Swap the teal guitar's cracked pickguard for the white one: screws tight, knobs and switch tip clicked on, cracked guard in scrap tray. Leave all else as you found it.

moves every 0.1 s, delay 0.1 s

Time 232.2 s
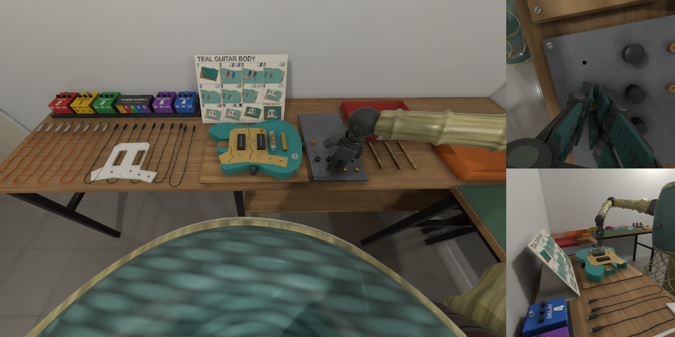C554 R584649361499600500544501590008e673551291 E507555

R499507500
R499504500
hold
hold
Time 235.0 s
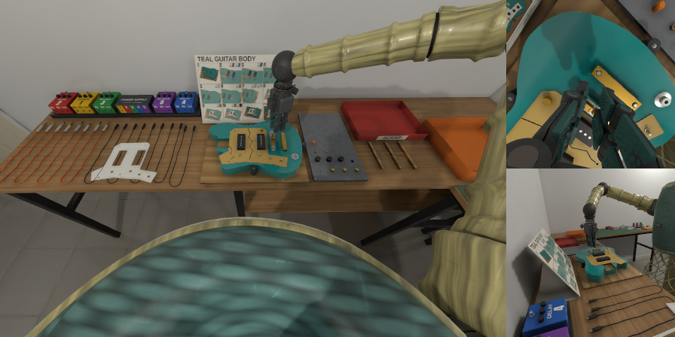C554 R524627400500600499533499406017e621525339 E507555

R467514522501538500500e460500519
R478520515501526500500e472505515
R490515507501513501500
R498506502501504501500
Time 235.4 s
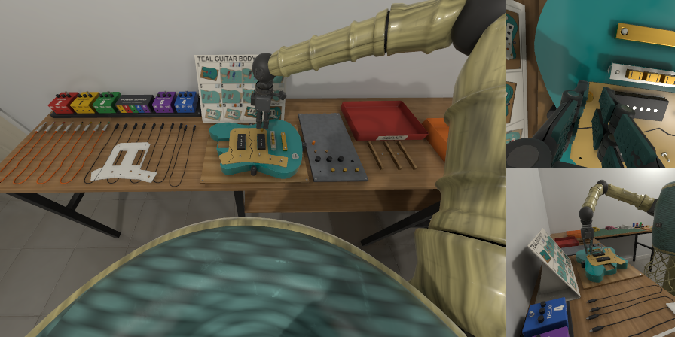C554 R511634408500600499483499401017e603524348 E507555

hold
hold
hold
hold
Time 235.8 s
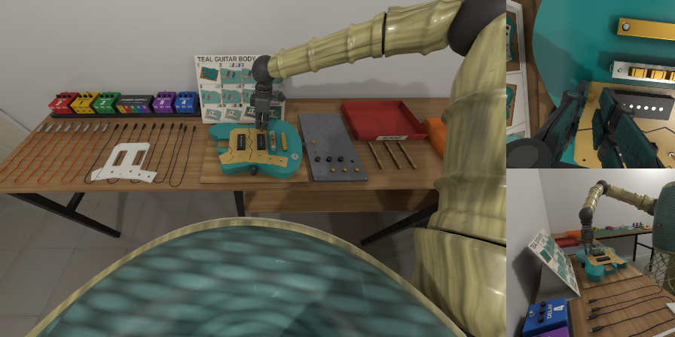C554 R511634408499600500482500402017e602525348 E507555

hold
R501500499
hold
hold
hold
